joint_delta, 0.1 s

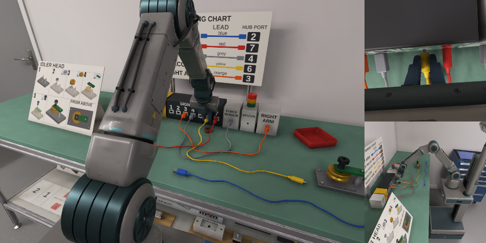R joints 0 39 0 94 -4 22 7, 703 -9 47, 42 -3 -91, -7 -100 0, 14. Torso joints 481. Base. Camera -127 -187 468, 84 30 -46, 32 -95 -2

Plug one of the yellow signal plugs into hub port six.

R500509500487500493500486 B500500500
